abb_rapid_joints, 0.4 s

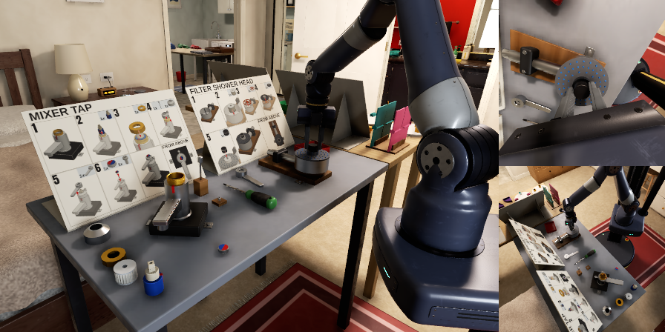R joints 59 37 87 0 56 -148, 293 -392 909, 0 1 -100, -100 2 0, 29. Torso joints 480. Base. Camera 384 622 1271, 10 -91 -40, -99 -11 1
MoveAbsJ [59.4,37.5,87.2,0.4,55.6,-148.3], vmax, fine, tool0;
g_MoveTo 28.7;
Set_torso [480.1];
Set_base [0.0,0.0,0.0];

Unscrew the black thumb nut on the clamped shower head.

MoveAbsJ [59.6,37.2,87.7,0.3,54.6,-148.4], vmax, fine, tool0;
g_MoveTo 38.7;
